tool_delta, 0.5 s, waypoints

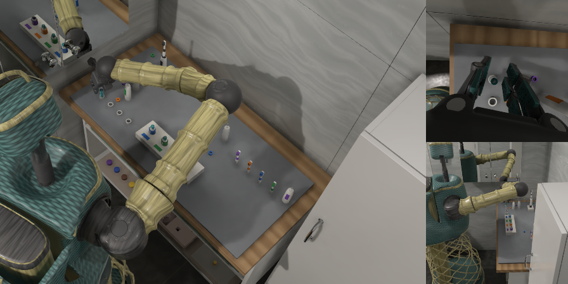R -251 1611 1327, -22 90 39, 86 -1 51, 34. Base. Camera 1688, 10 82 56, 99 -13 0

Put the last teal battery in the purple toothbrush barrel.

R500500500500500500466 B500500500
